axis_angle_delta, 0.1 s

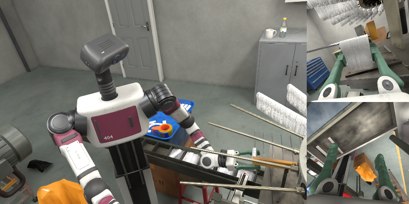R 547 -89 121, 0 0 -100, 0 -100 0, 100. L 288 526 115, 57 78 28, 82 -56 -12, 59. Camera 880 35 889, -85 14 -52, 25 96 -15

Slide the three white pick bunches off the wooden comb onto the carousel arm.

right position: 0.0 0.0 0.0
left position: 0.0 0.0 0.0; rotation: -0.89 0.26 -0.38 0.1; gripper: 5.6
